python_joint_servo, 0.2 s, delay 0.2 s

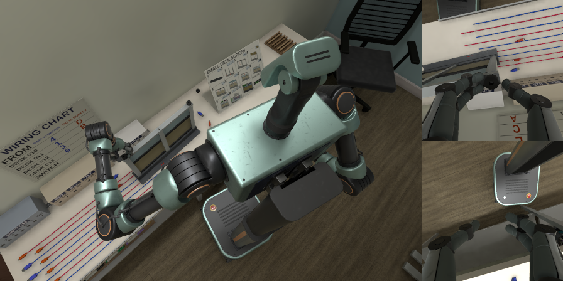R joints -49 9 120 9 -74 -85, 130 -256 84, -5 4 -100, 2 100 4, 45, tips 0 -31 145, 12 30 146, -12 30 146. L joints 1 53 108 56 -100 -73, 413 435 294, 0 -3 -100, -4 100 -3, 31, tips 0 25 146, 12 -24 147, -12 -23 147. Torso joints 878. Base. Camera -123 280 1271, 38 -21 -90, -48 -88 0
right.servo_j([-0.848, 0.155, 2.101, 0.155, -1.297, -1.485])
right.gripper.move(0.045)
right.move_thumb(0.000, -0.031, 0.145)
right.move_index(0.012, 0.030, 0.146)
right.move_middle(-0.012, 0.030, 0.146)
left.servo_j([0.011, 0.928, 1.877, 0.980, -1.751, -1.282])
left.gripper.move(0.031)
left.move_thumb(0.000, 0.025, 0.146)
left.move_index(0.012, -0.024, 0.147)
left.move_middle(-0.012, -0.023, 0.147)
torso.move(0.878)
base.move(0.000, 0.000, 0.000)

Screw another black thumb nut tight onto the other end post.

right.move_thumb(0.000, -0.032, 0.145)
right.move_index(0.012, 0.031, 0.146)
right.move_middle(-0.012, 0.031, 0.146)
left.servo_j([-0.016, 0.945, 1.905, 0.975, -1.722, -0.347])
left.move_thumb(0.000, 0.024, 0.146)
left.move_index(0.012, -0.023, 0.147)
